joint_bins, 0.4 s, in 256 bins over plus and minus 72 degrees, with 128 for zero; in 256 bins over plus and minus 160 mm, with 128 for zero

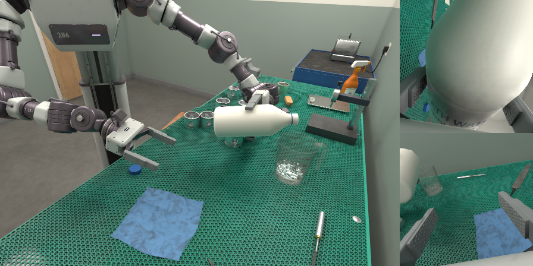R joints 35 5 -62 84 -12 -19 -145, 550 233 924, 48 83 -27, 86 -50 0, 104. L joints 20 65 -66 44 63 65 8, 495 511 959, 73 -68 -6, -8 -17 98, 95. Torso joints 772. Camera 1033 206 1294, -82 22 -54, 24 97 3

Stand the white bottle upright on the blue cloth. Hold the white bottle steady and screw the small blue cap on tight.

128 128 128 128 128 128 128 255 128 127 128 125 130 129 130 214 128
